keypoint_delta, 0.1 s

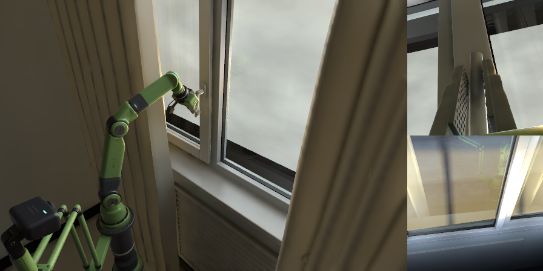R -32 545 1081, 40 82 41, -74 3 67, 18. Camera 1892, 0 52 85, 100 0 0

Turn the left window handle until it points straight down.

R509503496500497500528499475
